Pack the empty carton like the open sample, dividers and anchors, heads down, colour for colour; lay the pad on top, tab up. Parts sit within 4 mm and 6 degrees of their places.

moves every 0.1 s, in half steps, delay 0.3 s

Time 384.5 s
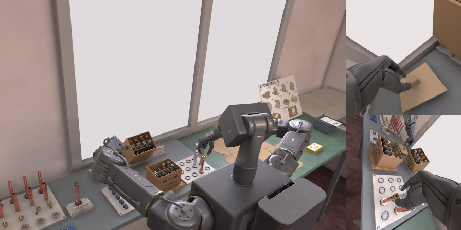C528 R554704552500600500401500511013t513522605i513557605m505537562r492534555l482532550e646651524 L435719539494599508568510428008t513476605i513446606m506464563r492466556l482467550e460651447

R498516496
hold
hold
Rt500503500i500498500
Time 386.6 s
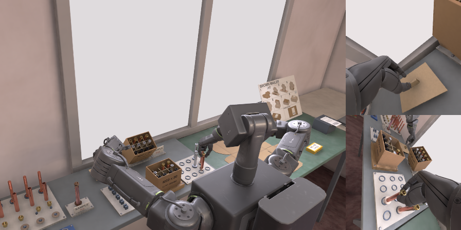C528 R554705553500600500401500511001t513530604i513551605m505537557r492534551l482533546e645652525 L435719539494599508568510428008t513476605i513446606m506464563r492466556l482467550e460651447

R412442460500482500500
R389474449500478500500m500501498r500501499l500501499
R373492442500474500500e391460541
R367502440500472500500e377464538
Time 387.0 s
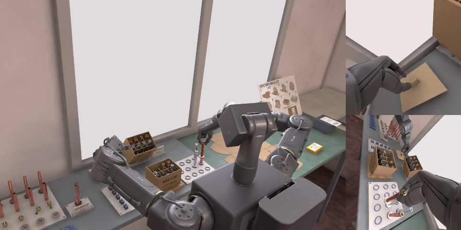C528 R549686551500600500400500509001t513530604i513551605m505537554r492534549l482533544e643646526 L435718539494599508568510428008t513476605i513446606m506464563r492466556l482467551e460651448

R365504440500472500500e370470532
R367504440500472502500r499501499l500501500e370480524
R371504440500474502500
R385504447500476502500
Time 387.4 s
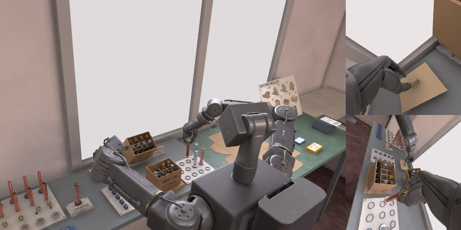C528 R530684542501600500400501495002t513530604i513551605m505538552r492535548l482534543e626639533 L435719539494599508568510428008t513476605i513446606m506464563r492466556l482467551e460651448

R405504454500480502500
R432504466500486502500
R455502477502490502500
R475500486
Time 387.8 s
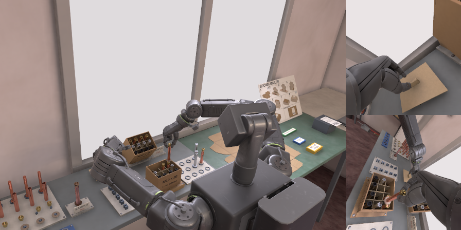C528 R508684533501600500402501479002t513530604i513551605m505538552r491535547l482535543e604636536 L435719539494599508568510428008t513476605i513446606m506464563r492466556l482467550e460651447

R487498491
R494498496
hold
hold
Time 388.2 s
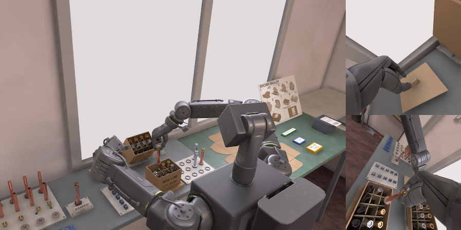C528 R499685529501600500404501472002t513530604i513551605m505538552r491536547l482535543e595637536 L435719539494599508568510428008t513476605i513446606m506464563r492466556l482467550e460651447

hold
R502510496
R502522496
R502536498e494516504
